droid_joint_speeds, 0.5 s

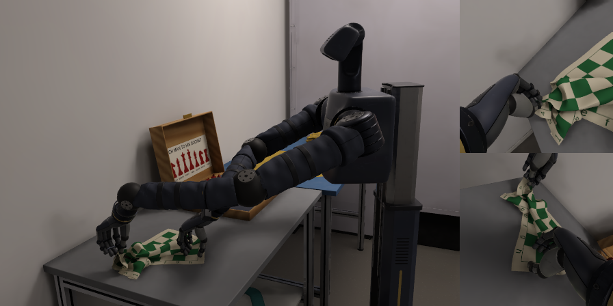R joints 67 -17 -94 58 32 -84 98, 546 173 15, 2 0 -100, 97 -25 2, 30, tips 15 26 124, 21 70 126, 4 71 125, -13 71 122, -28 73 109. L joints 69 24 -58 36 81 -54 -35, 749 243 62, 1 -1 -100, -82 58 -2, 0, tips 16 -45 123, 21 -57 126, 4 -54 124, -12 -51 122, -28 -52 109. Torso joints 683. Base. Camera 328 1277 608, 8 -97 -24, -100 -7 -4

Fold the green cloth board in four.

[-0.02, 0.24, -0.09, 0.61, -0.07, 0.07, -0.15, 0.64, -0.001, -0.005, 0.001, 0.000, 0.000, 0.000, 0.000, 0.000, 0.000, 0.000, 0.000, 0.000, 0.000, 0.000, 0.000, 0.00, 0.00, 0.00, 0.00, 0.00, 0.00, 0.00, 1.00, 0.000, 0.000, 0.000, 0.000, 0.000, 0.000, 0.000, 0.000, 0.000, 0.000, 0.000, 0.000, 0.000, 0.000, 0.000, 0.000, 0.000, 0.000, 0.000]
